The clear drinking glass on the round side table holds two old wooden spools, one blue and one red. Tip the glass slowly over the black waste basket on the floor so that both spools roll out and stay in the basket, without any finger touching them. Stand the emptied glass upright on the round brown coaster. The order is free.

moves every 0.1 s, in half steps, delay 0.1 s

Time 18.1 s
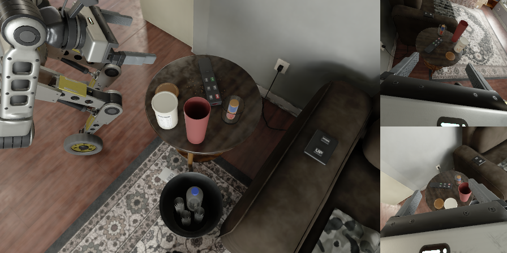C563 R475598353571556543549504413110e398627313 L463617471547553430421489439110e407646542

hold
R506510503500502500500
R514526508501506497500
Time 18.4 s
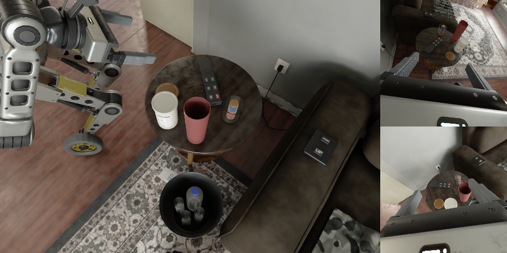C563 R475599354571556542549504413110e398627313 L463617471547553429421489439110e407646542

R526550517502512496500
R538568527502516496500
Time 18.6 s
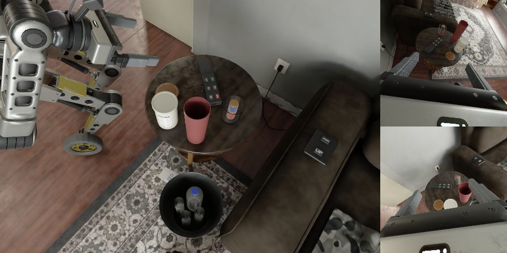C563 R478604355574554540545504411110e398631314 L463617471547553430421489439110e408646542

R546578533501520497500
R549580539501522497500
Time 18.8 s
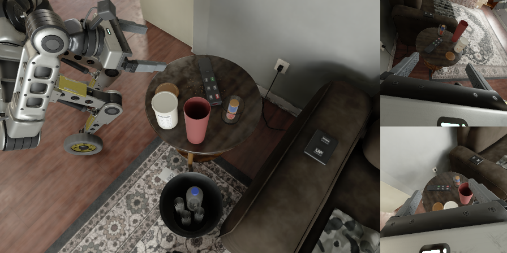C563 R483612359577554534538504408110e397635315 L463617471547553430421489439110e408646542

R551580545501522497500
R553578548501524497500
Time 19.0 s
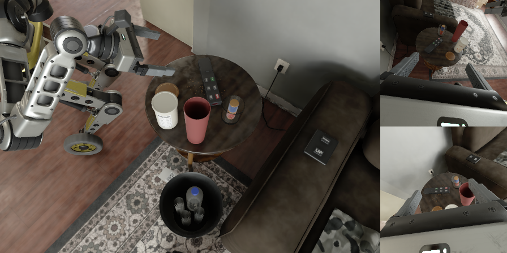C563 R488621363580553528531504405110e397636315 L463617471547553430421489439110e408646542

R551574545500524500500e532488505
R548568540500524500500e554524527
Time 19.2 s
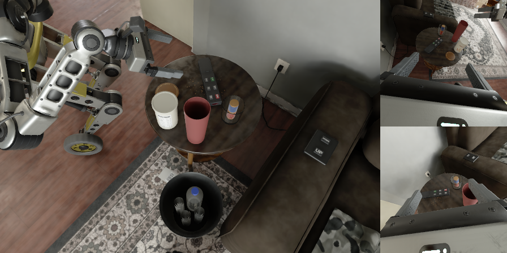C563 R494629368582553521522504403110e400634315 L463617471547553430421489439110e408646542

R549566539500526500500e566548543
R555568540499528503500e573556560
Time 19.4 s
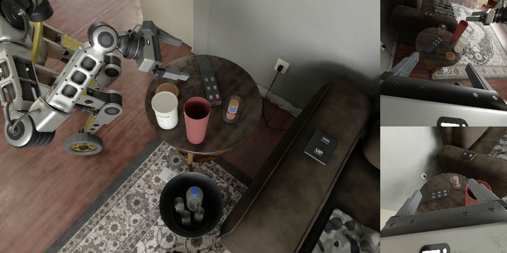C563 R499637372584553513513504401110e407639319 L463617471547553430421489439110e408646542

R558572538498532505500
R558578534498534505500
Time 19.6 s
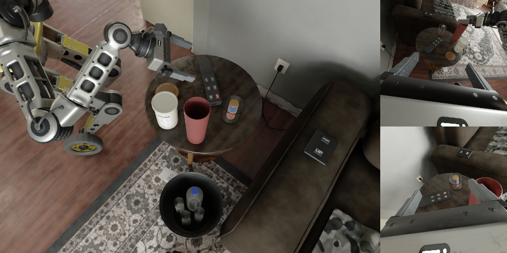C563 R505644377584554503501504400110e415646327 L463617471547553430421489439110e407646542

R554578527498534505500e557536569
R545566518498530504500e553476525
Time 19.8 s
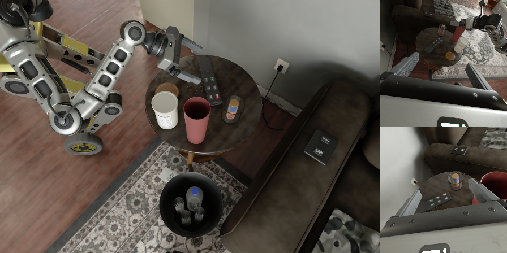C563 R511653380582556492488503401110e421650335 L463617471547553430421489439110e407646542

R539556508498526504500e552436498
R535558496499526503500e550428499
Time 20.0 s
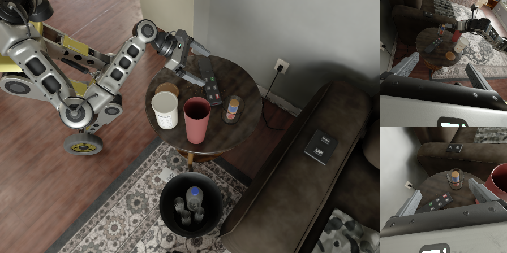C563 R516659381581557484479502402110e427644336 L463617471547553430421489439110e408646542

R536568491499528503500e550440515
R536574487499530503500e550454531
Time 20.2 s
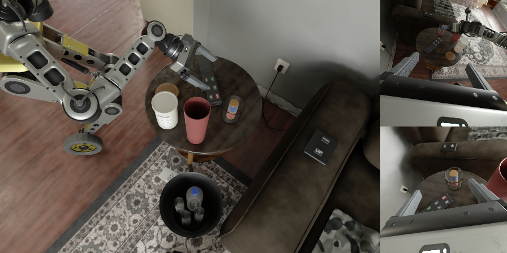C563 R520666380578557475468502405110e433637337 L463617471547553430421489439110e407646542

R535580480498532501500e549464541
R532584475496532498500e542484550
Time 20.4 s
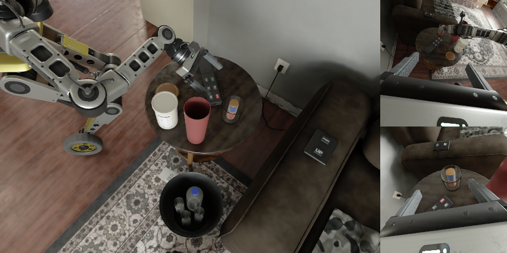C563 R524674378574557465457501410110e438633342 L463617471547553430421489439110e407646542

R523570476496526498500e530496545
R512552481498518497500e521498534
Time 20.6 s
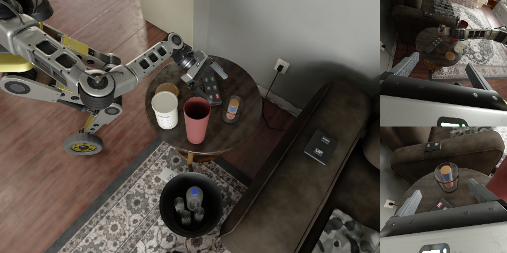C563 R527682376571556457448500415110e442633347 L463617471547553430421489439110e407646542

R506528490499510498500
hold
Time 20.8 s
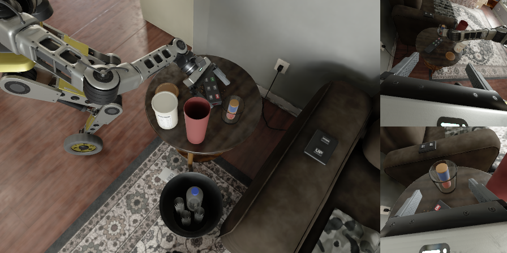C563 R528685374570554453444500417110e443633349 L463617471547553430421489439110e408646542

hold
R497502499500500500500
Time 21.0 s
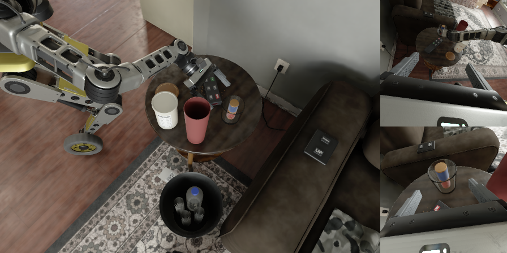C563 R528685374570555453444500417110e443633349 L463617471547553430421489439110e408646542

R499502498
R502502499
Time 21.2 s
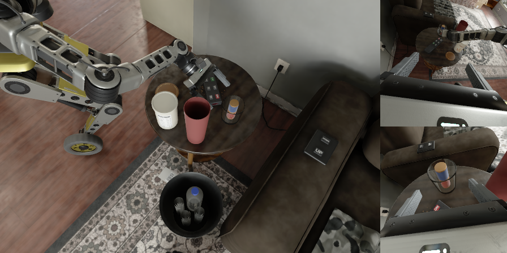C563 R527685374570555453444500417110e443633349 L463617471547553429421489439110e408646542

R512508493e506492506
R523518484e509490511
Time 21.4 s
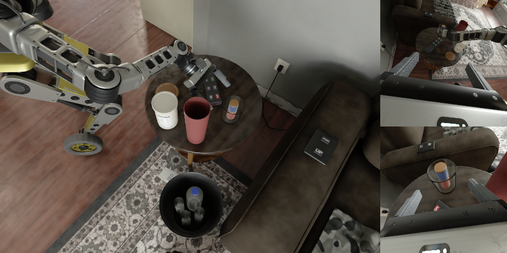C563 R528686374569555453444500417110e444632350 L463617471547553429421489439110e408646542

R540528473e514490520
R549538465e517492530
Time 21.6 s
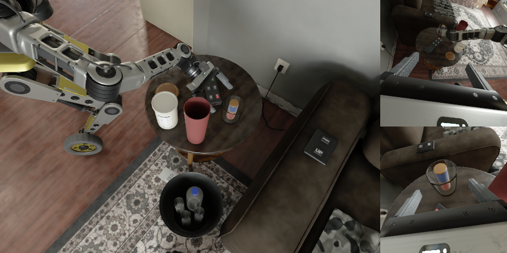C563 R532689371569555453444500417110e445631352 L463617471547553429421489439110e407646542

R547536469e517494534
R536528475e513496532
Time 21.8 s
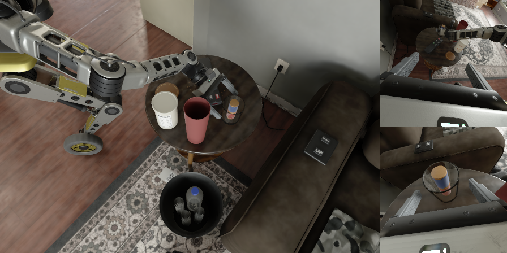C563 R538693367569554453444500417110e447631355 L463617471547553430421489439110e407646542

R527520483e510500526
R520516486e507504521
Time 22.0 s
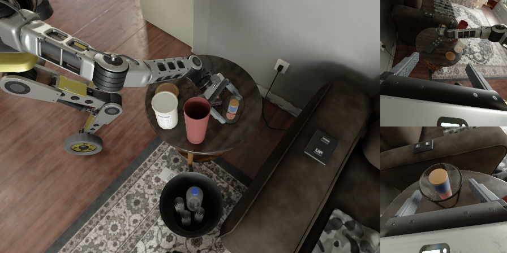C563 R541696365569555453444500417110e448631358 L463617471547553430421489439110e407646542

R512510493
hold
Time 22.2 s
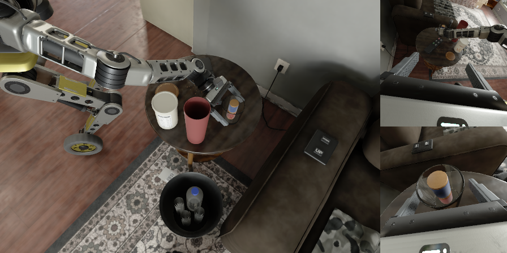C563 R542697364570554453444500417110e449631360 L463617471547553430421489439110e408646542

hold
R500500500500500500494
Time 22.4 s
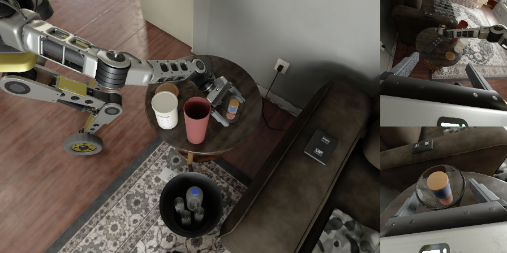C563 R542697364570555453444500417110e449631360 L463617471547553430421489439110e408646542

hold
R500500500500500500494
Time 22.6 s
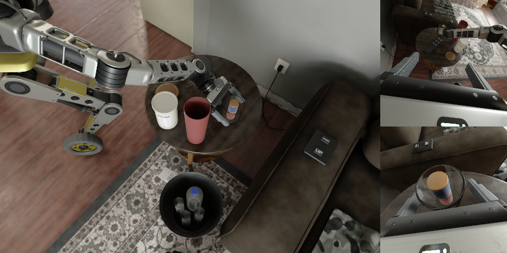C563 R542697364570555453444500417104e449631360 L463617471547553429421489439110e408646542

R498500501500500500494
R500500500500500500494
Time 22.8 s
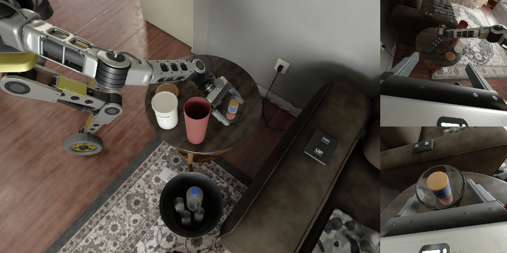C563 R542697364570555453444500417098e449631360 L463617471547553429421489439110e408646542

R500500500500500500494
R500500500500500500494
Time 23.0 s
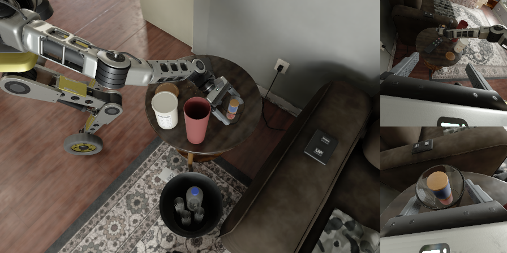C563 R542697364570555453444500417092e449631360 L463617471547553429421489439110e408646542

R500500500500500500494
R500500500500500500494
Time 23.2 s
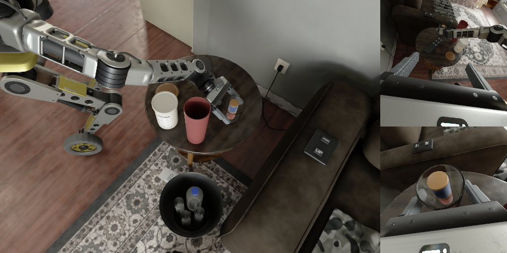C563 R542697364570554453444500417086e449631360 L463617471547553429421489439110e408646542

R500500500500500500494
R500500500500500500494
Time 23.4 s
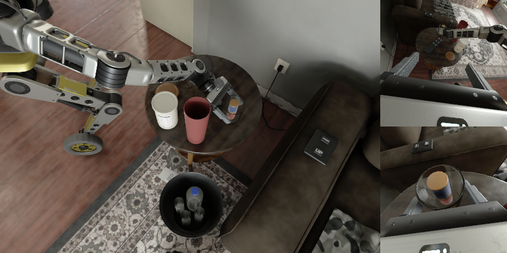C563 R542697364570555453444500417080e449631360 L463617471547553429421489439110e408646542

R500500500500500500494
R500500500500500500494
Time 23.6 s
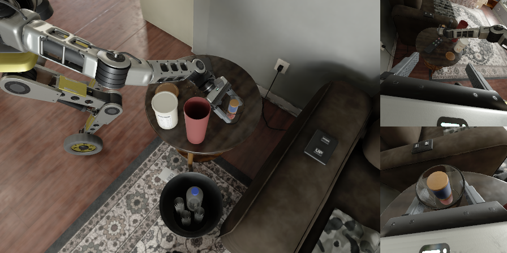C563 R542697364570555453444500417076e449631360 L463617471547553429421489439110e408646542

hold
hold
R500500500500500500494
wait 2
R498488501
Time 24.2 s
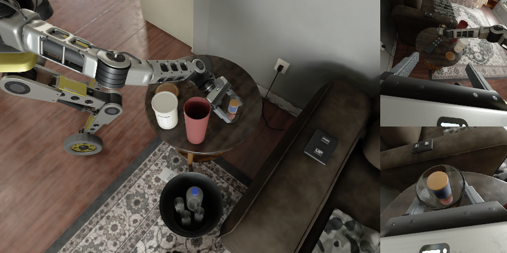C563 R542697364570555453444500417076e449631360 L463617471547553429421489439110e408646542

R498474501
R497454502
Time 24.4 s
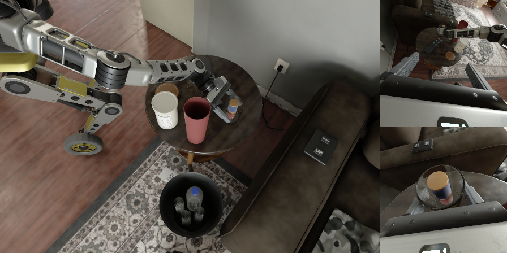C563 R542695364569555453444500417076e448630359 L463617471547553430421489439110e408646542

R494448506
R491454505
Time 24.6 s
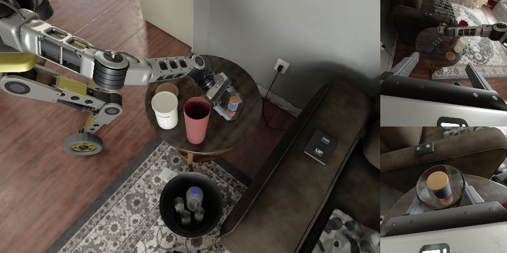C563 R541689365569555453444500417076e448627356 L463617471547553429421489439110e408646542

R491466505
R495480503
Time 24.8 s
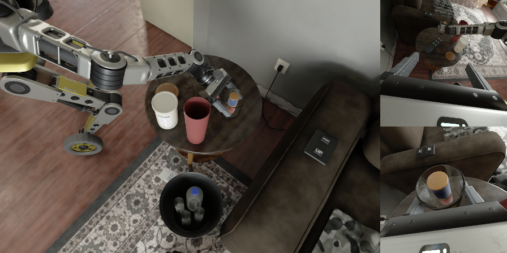C563 R540686365569555453444500417076e448625354 L463617471547553429421489439110e408646542

hold
hold
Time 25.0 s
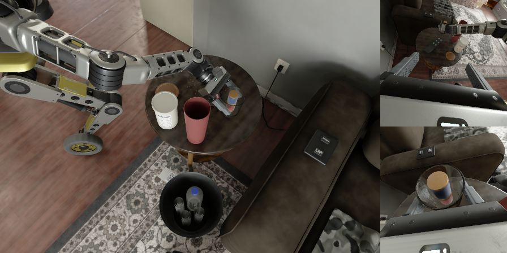C563 R540685365569555453444500417076e448625354 L463617471547553429421489439110e408646542

R517488493500498500500
R535478485500496500500
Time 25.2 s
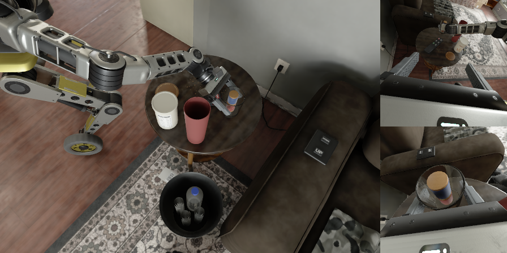C563 R541685365570555454445500417076e448624354 L463617471547553429421489439110e408646542

R556462473499494498500
R565452461499490498500
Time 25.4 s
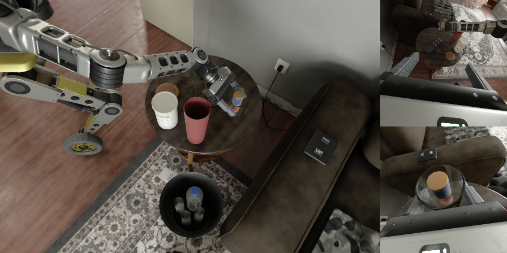C563 R547681362571555455446500416076e449624356 L463617471547553430421489439110e408646542

R566444446500488500500
R558444433500486500500
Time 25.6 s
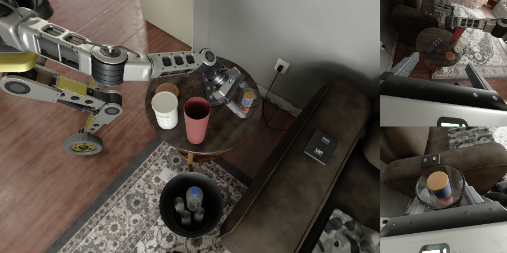C563 R554676356572555458450500413076e450622357 L463617471547553430421489439110e408646542

R545446422499484498500
R528452411499484498500
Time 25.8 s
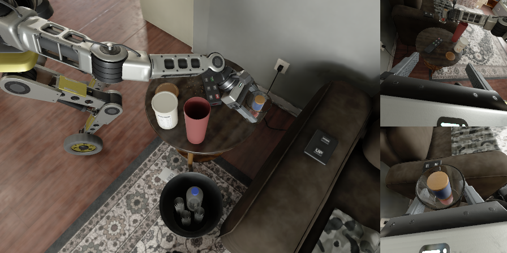C563 R559670348575555462455500411076e450621357 L463617471547553429421489439110e408646542

R507462402500484500500
R489474398500484500500
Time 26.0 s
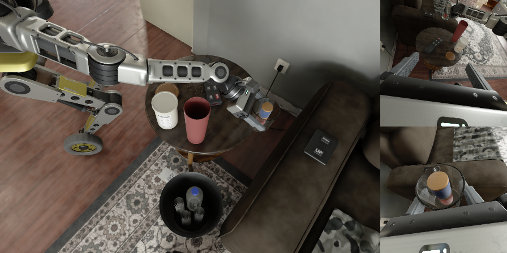C563 R561666338577555467460500408076e448620352 L463617471547553429421489439110e408646542

R473488400499484498500
R462504404499484498500
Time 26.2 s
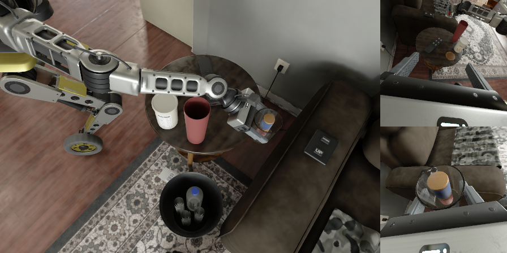C563 R558665327579555472466500406076e444619345 L463617471547553429421489439110e408646542

R454524414500484500500
R448542424498484501500
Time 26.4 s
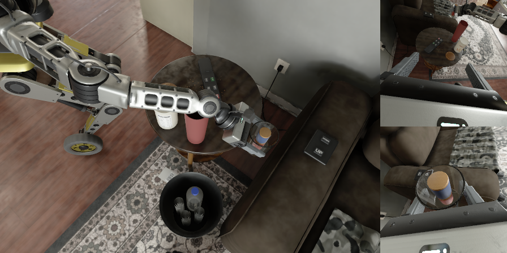C563 R553667317580555476472500404076e439620337 L463617471547553429421489439110e408646542

R445560439497486499500e458514455
R443572452497488499500
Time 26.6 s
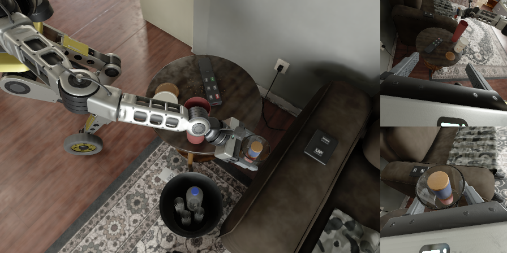C563 R547674310582554480477500403076e434621332 L463617471547553429421489439110e408646542

R442582466497490502500
R441584473497490502500
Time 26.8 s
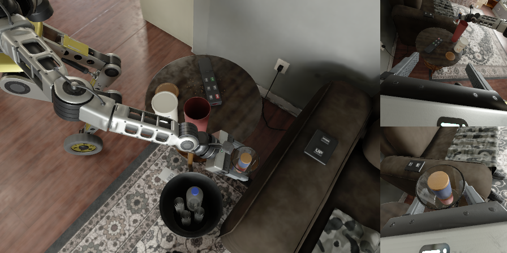C563 R541683306582554483481498402076e431624329 L463617471547553429421489439110e407646542

R442582482497492502500
R444576481
